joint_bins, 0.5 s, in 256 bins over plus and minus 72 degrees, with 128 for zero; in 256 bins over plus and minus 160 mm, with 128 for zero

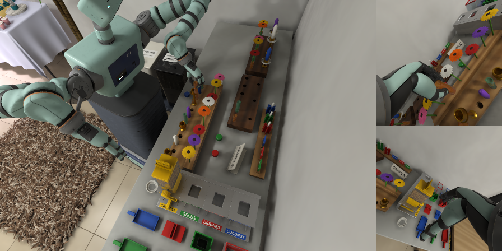R joints 44 126 -12 114 137 -75 52, 428 -366 392, -2 6 -100, 100 -2 -2, 81, tips 13 -10 103, 18 89 104, 3 90 105. L joints 118 64 -91 135 95 -92 129, 435 100 231, 0 0 -100, -100 1 0, 13, tips 13 -27 104, 17 -52 105, 3 -51 105. Torso joints 192. Base. Camera 793 -448 898, -34 43 -84, 85 53 -7

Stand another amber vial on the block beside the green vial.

128 128 127 128 128 128 128 255 128 128 128 128 128 128 128 128 128 116 132 139 89 130 149 63 0 128 128 128 128 128 128 128 128 128 128 128 128 128
